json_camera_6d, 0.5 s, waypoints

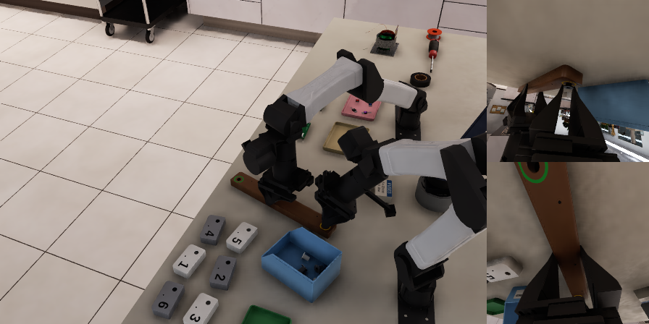R 75 87 1229, 11 81 58, 65 -50 57, 41. L 192 137 1134, -62 54 57, -12 65 -75, 17. Camera 889, -5 -76 -65
{"right": {"position": [0.075, 0.087, 1.229], "rotation": [-0.747, -0.314, 0.585, 0.654, -0.500, 0.567], "gripper": 0.041}, "left": {"position": [0.192, 0.137, 1.134], "rotation": [0.772, 0.536, 0.341, -0.120, 0.650, -0.750], "gripper": 0.017}}

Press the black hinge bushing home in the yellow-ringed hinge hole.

{"right": {"position": [0.075, 0.087, 1.229], "rotation": [-0.747, -0.314, 0.586, 0.655, -0.500, 0.567], "gripper": 0.031}, "left": {"position": [0.192, 0.136, 1.131], "rotation": [0.775, 0.534, 0.337, -0.117, 0.646, -0.754], "gripper": 0.038}}
